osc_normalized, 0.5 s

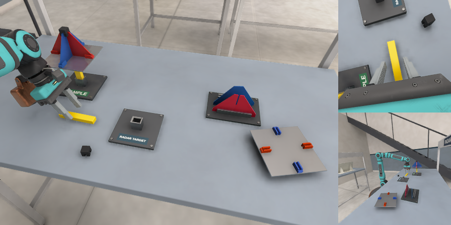R 525 -204 40, -18 -37 -91, -90 44 0, 47. Base. Camera -31 -393 557, 67 -16 -72, -22 -98 1

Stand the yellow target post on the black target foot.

[-0.003, -0.005, -0.059, 0.000, 0.000, 0.000, 0.15, 0.000, 0.000, 0.000]
